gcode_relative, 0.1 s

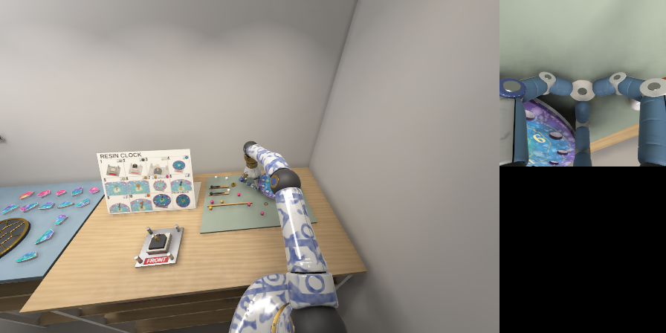R 689 54 10, -2 -6 -100, 96 26 -4, 25, tips 0 -22 133, 18 10 132, -16 9 133. Base. Camera 25 143 706, 77 -8 -64, -10 -99 0

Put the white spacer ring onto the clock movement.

G91 G1 X0.0 Y0.0 Z0.0 A0.0 B0.0 C0.0 S9.9
M100 (index) 0.8 -0.9 0.2
